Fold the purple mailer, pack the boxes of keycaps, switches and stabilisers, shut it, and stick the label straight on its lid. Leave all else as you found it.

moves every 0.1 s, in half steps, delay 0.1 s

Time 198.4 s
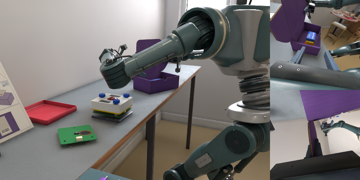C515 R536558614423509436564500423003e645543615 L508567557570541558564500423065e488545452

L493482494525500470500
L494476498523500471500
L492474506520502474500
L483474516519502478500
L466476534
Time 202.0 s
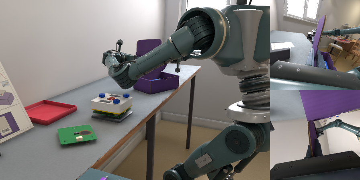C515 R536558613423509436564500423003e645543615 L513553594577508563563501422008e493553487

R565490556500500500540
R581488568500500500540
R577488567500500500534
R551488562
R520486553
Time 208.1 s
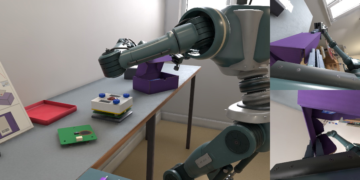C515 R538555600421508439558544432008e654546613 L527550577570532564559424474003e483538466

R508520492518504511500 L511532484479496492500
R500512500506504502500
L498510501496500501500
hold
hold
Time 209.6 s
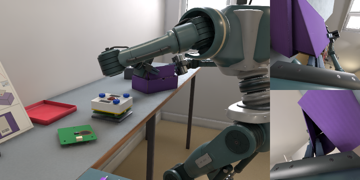C515 R544566592416506445528591468008e663557604 L532570571570545556539411524004e483537466

L497514503492496498500
R505508497
R505508497497496497500
hold
hold
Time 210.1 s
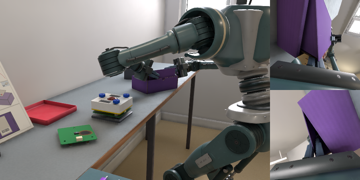C515 R545568592416505446523593473008e663557603 L532572571570547554536412530004e483537466

L480488484492504512540
L462474466486508521540
L450466465489506518538
L451470476
L454480502
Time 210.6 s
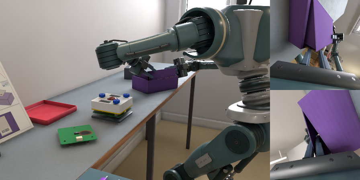C515 R545568592417505445523593473008e663557603 L523566564566557548546418534035e481530462

L460490524
L472502540
R502508499497500497522 L481510545
R502506499 L503522542
R504504501 L519532534
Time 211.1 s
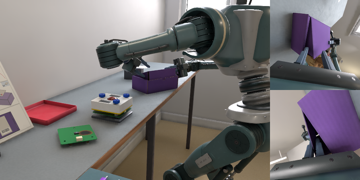C515 R545569592417505445524593472018e663558603 L517567573567557548546418534046e481532471

R513494512 L519524520
R529496523
R548500536 L503506503499500502500
R560500544 L501506498499500504500
R566502547e540486490 L499504498490500514500
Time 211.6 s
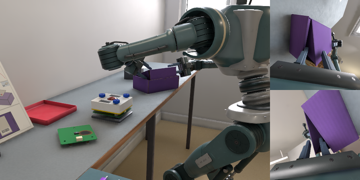C515 R554567598417505445525593472030e669555603 L520570576566557548546418534046e481533474

R555500549502500499496e529490492 L497502495480500526500
R506498560507506496500 L495498496476500535500
R450496573513514491500 L495496496476500535500e493444533
R419494581514518487500 L495500496476502535500
R417494583516518486500 L497504495476502533506
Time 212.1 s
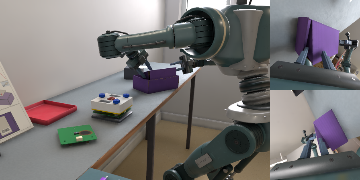C515 R551567615413514452528593477026e665553606 L518569575547581535566441548046e480521481

R417494583516518486500 L495510495476500533500
R417496583516520486500 L493516494476500533500
R417496583516520486500 L495518496474500532500
R420496579518520486500 L496516499474500532500
R433500577518520486500 L498514499476500535500
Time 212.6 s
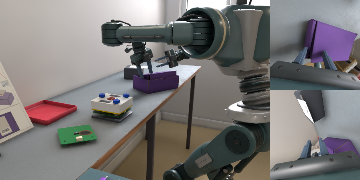C515 R530565636410530470536592486026e643547613 L517572574521597514578475557052e482513494

R457506571518520488500 L500514500478500535500
R499516570516520488500 L500516500476500533500
R533524561516518488500 L502518501477500529500
R534518541510512493500 L502512501486500519500
R515508513 L502502501
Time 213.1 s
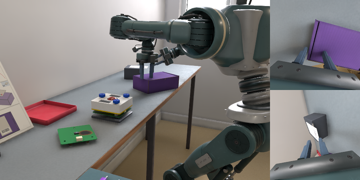C515 R529569652410542489543590492026e640543615 L517575574494600496580507559052e489508508

L498482499498502501500
L493458502499502498460
L472444519500500484460
L442444536498498468460
R498500501501500498500 L425448546498496462464
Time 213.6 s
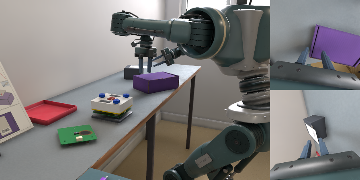C515 R529569652410542489543590492026e640543615 L511565577504600495581500559034e488506508

L430452543500498465500
R500500500 L457470527500500477500
L485488510
L498500501
hold
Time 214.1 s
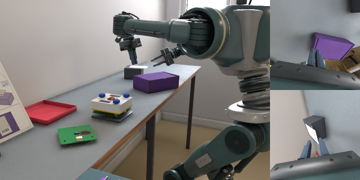C515 R529569653410543489543590493026e640543615 L501558583522597494579486560005e490507511

R496502499 L498502499500498500500
R482508499 L500500500
R466516497
R456520494 L500500500
R458518494e457498496
R474510497e476484504
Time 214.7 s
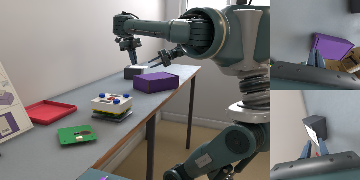C515 R522572652410543489543590493026e631544614 L501559583522597494579486560005e490507511

R489502501e495472511
Re504468514
Re503468513
R500498500e503468511
Re501468511
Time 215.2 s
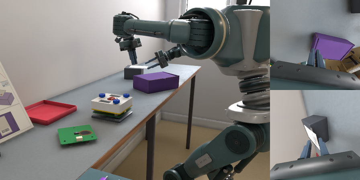C515 R520573652410543489543590492026e631538616 L501559583522597494579486560005e490507511

Re500470508
Re498470508
Re496470507
R498498499502500501474e496476505
R498496499e499486502
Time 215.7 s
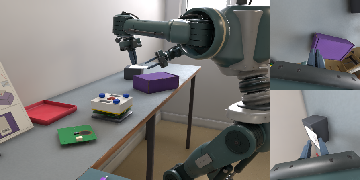C515 R520573652410543489544590492026e630530619 L501559583522597494579486560005e490507511

R501494498e504494501
R500488500e504498501
R499484502
R502490501
R502482501498504499500
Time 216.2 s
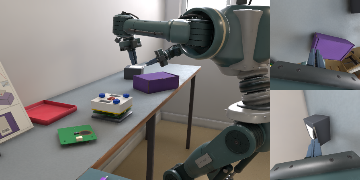C515 R520571652410543490543590493000e631527619 L501559583522597494579486560005e490507511

R502448499498512499500
R502418492500522500500
R506424472502526501500
R512450451500526500500
R517474430499524502500
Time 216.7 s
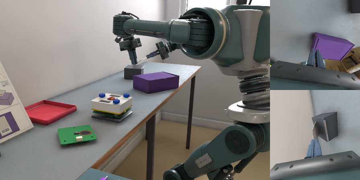C515 R521557648410543504542590486000e639509622 L501559583522597494579486560005e490507511

R522488413499522502500e492380485
R527496404500524500500e475388477
R531498403500526500500e476410475
R534500401499528498500e480450482
R530498398499526498500e478476490
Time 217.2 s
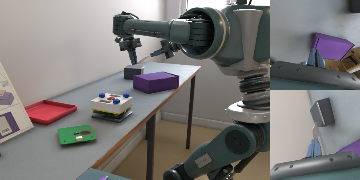C515 R528554625412541524536590477000e636485617 L501559583522597494579486560005e490507511

R529498396501526498500e461482489
R529496396500526500500e447492489
R531498397500526500500e432498485
R527498402500528500500e412504480
R512508414500528500500e392516470
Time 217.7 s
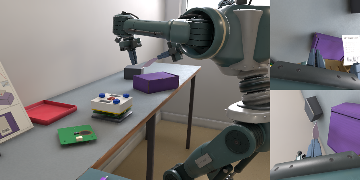C515 R537553598421543544531590469000e621483613 L501559583522597494579486560005e490507511

R496514432500526500500
R492514462499516502500
R497504487
R500500500
hold
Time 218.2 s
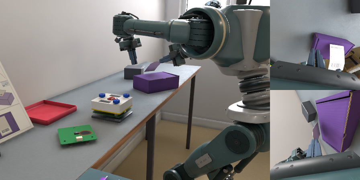C515 R537555586428542555525590464000e606487608 L501559583522597494579486560005e490507511

hold
hold
R503512503500502500500 L524504517497500503532
R507524506500504500500 L548508536496502505500
R507530504 L562510546496502507500
